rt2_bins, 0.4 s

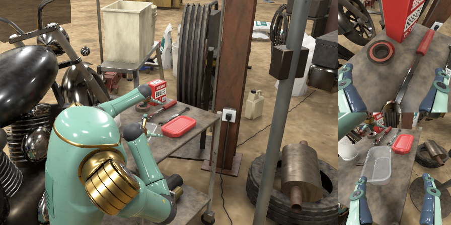R 335 230 819, 58 64 -50, 74 -67 0, 83, tips 0 -50 97, 0 49 97. L 492 582 761, 41 65 -64, 84 -54 -1, 83, tips 0 65 87, 0 -64 87. Camera -108 -757 1450, 42 79 -45, 89 -46 3

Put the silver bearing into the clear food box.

0 130 126 132 125 130 128 0 128 128 128 128 128 128 118 157 128 136 120 148 0 128 128 128 128 128 128
